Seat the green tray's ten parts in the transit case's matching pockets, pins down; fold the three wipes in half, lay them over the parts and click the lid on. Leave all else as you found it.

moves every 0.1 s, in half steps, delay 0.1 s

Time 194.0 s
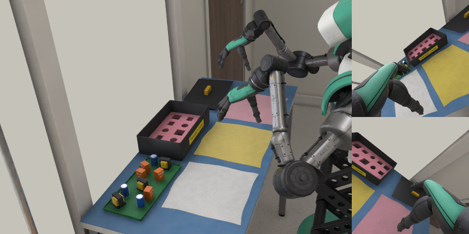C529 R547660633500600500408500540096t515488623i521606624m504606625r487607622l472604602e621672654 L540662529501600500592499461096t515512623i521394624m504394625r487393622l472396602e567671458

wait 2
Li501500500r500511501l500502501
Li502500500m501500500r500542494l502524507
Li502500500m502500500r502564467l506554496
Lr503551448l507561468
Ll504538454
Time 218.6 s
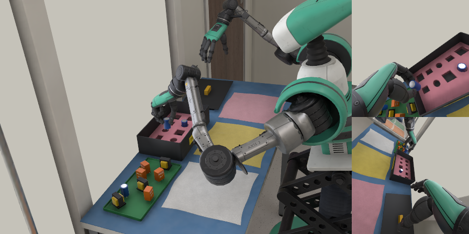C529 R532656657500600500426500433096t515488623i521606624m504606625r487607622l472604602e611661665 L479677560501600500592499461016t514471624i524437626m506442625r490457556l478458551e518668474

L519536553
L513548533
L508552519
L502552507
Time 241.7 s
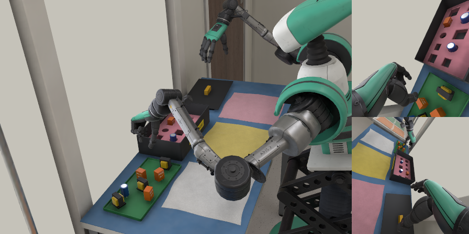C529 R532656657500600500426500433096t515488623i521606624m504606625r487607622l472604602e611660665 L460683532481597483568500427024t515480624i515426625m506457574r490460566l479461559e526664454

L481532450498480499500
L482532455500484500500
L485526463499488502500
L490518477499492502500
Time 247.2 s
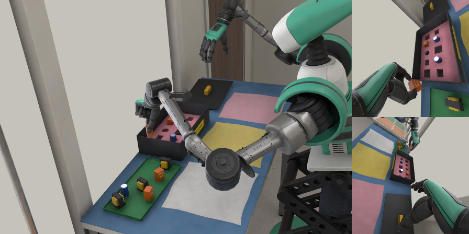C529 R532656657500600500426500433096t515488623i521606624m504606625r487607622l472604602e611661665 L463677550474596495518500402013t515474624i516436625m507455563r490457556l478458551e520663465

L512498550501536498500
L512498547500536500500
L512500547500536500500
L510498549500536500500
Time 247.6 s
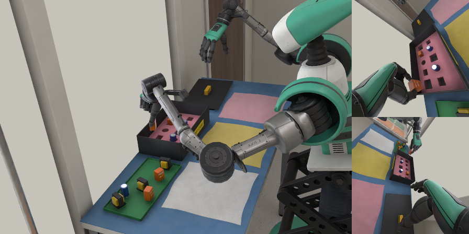C529 R532656657500600500426500433096t515488623i521606624m504606625r487607622l472604602e611661665 L466677560474597502492500400013t515474624i516436625m507455563r490457556l478458551e516664474

L512500550500534500500
L512504547502532501500t502485496
L511516541500526500500
L509530535500518500500
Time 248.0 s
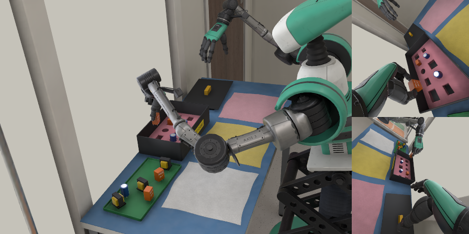C529 R532656657500600500426500433096t515488623i521606624m504606625r487607622l472604602e611661665 L468677571476597509468501405013t515474624i516436625m507455563r490457556l478458551e514663484

L504544524
L502554514
L498556506500500500500
L498548503
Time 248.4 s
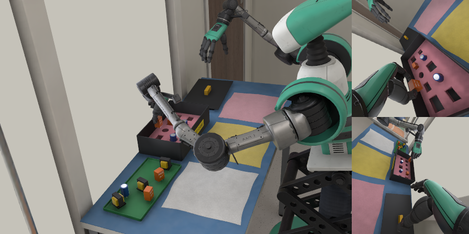C529 R532656657500600500426500433096t515488623i521606624m504606625r487607622l472604602e611661665 L469686576477597511461501408013t515473624i516436625m507455563r490457556l478458551e515666488

L500534500
L500520500
Le501496496
L500502500
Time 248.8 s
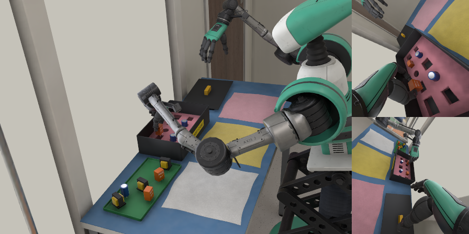C529 R532656657500600500426500433096t515488623i521606624m504606625r487607622l472604602e611661665 L469694577477597511460501408013t516473624i516436625m507455563r490457556l478458551e516670488

hold
hold
hold
L500502500
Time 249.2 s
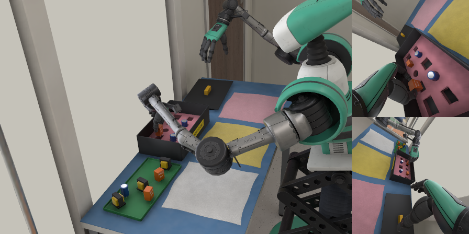C529 R532656657500600500426500433096t515488623i521606624m504606625r487607622l472604602e611660665 L469694577477597511461501408013t516473624i516436625m507455563r490457556l478458551e516669487

L499506502502500501500
L499510502503500502500
L499510502
L500510500
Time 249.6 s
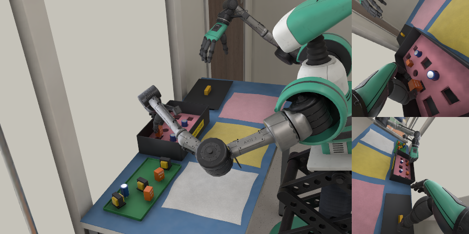C529 R532656657500600500426500433096t515488623i521606624m504606625r487607622l472604602e611660665 L468696577476596512460502408013t516473624i516436625m507455563r490457556l478458551e516670487

L500510500
L500512500
L500510500
L500510500
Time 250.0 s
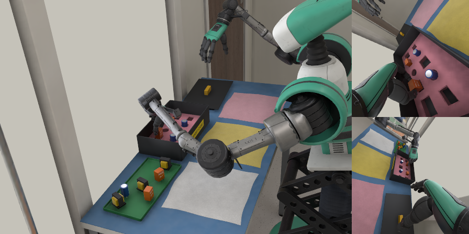C529 R532656657500600500426500433096t515488623i521606624m504606625r487607622l472604602e611660665 L468698577476596512461502408013t516473624i516436625m507455563r490457556l478458551e517671487

L500508500
L501510498
L501510498
L500510500
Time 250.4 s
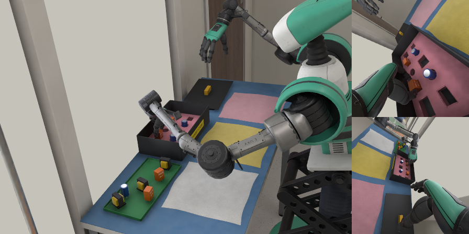C529 R532656657500600500426500433096t515488623i521606624m504606625r487607622l472604602e611660665 L468700577476596512461502408013t516473624i516436625m507455563r490457556l478458551e517672487

L500510500
L500508500
hold
L500498500
hold
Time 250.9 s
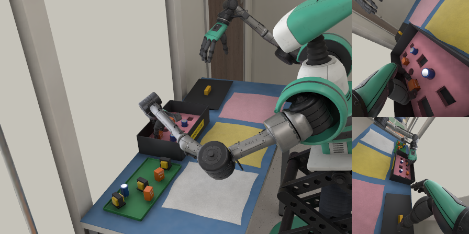C529 R532656657500600500426500433096t515488623i521606624m504606625r487607622l472604602e611660665 L468702577475596512461502408013t515473624i516436625m507455563r490457556l478458551e517672487

L500500500
hold
hold
hold
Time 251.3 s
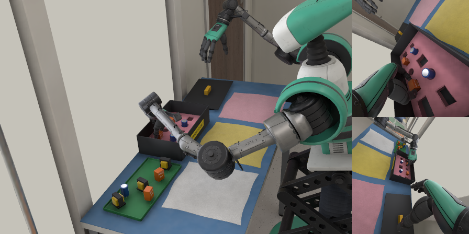C529 R532656657500600500426500433096t515488623i521606624m504606625r487607622l472604602e611660665 L468702577475596512461502408013t515473624i516436625m507455563r490457556l478458551e517672487

Lt502492498i501508498
Lt500499500i500501500
Lt500501500i500499500
Lt500501500i500498500
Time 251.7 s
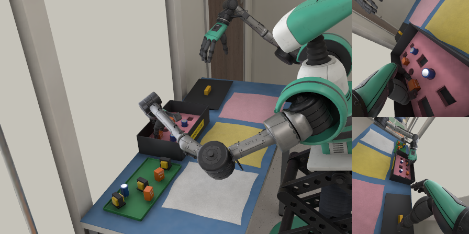C529 R532656657500600500426500433096t515488623i521606624m504606625r487607622l472604602e611660665 L468702577475596512461502408015t515475624i515434626m507455563r490457556l478458551e517672487

Lt500502500i500498500
Lt500502500i500498500
Lt500506500i500493500m500501504r500502502l500501501
Lt500505500m500501506r500502506l501502506
Lt500503500r500500505l500502504
Lm499500506r500500503l501502504
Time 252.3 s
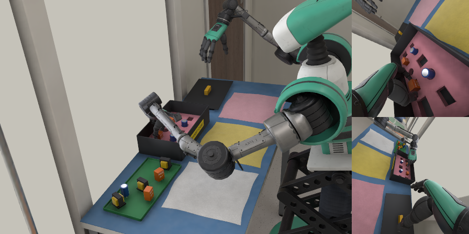C529 R532656657500600500426500433096t515488623i521606624m504606625r487607622l472604602e611660665 L468702577476596512461502408023t515480624i515428626m507456566r490459558l478459552e517672487

Lm499500505r500500502l501502503
Lm500501505r500500502
Lm500500502r500500502l500500502
Lm500500502r500500502
